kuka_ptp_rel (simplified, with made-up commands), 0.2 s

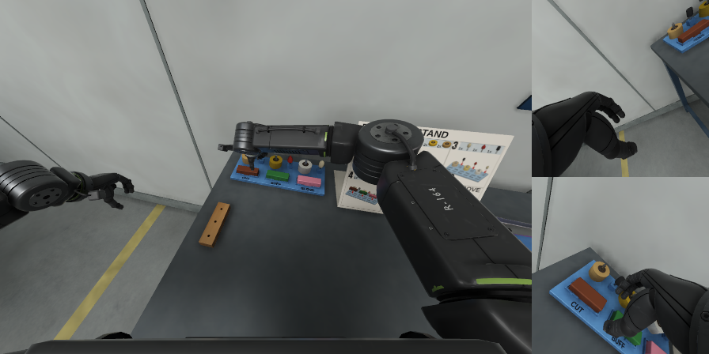R joints 91 6 -102 77 54 -75 91, 603 42 116, 2 0 -100, 98 -19 2, 45, tips 13 11 104, 20 68 106, 5 68 106, -8 34 56, -18 33 50. L joints 97 98 -102 125 64 -55 39, 426 405 143, 0 0 -100, -100 -6 0, 42, tips 13 -12 105, 19 -66 105, 5 -66 106, -9 -34 55, -18 -33 50. Torso joints 741. Base. Head 0 48. Camera 133 2 559, 67 0 -74, 0 -100 0

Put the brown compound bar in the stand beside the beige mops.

R: PTP_REL {A1 7.37, A2 5.02, A3 -6.45, A4 11.72, A5 3.86, A6 2.47, A7 5.33}
R: GRIP(44.8)
L: PTP_REL {A1 -0.17, A2 0.04, A3 0.43, A4 -0.09, A5 0.33, A6 -0.12, A7 -0.26}
L: GRIP(41.8)
SET_torso({t1 -1.7})
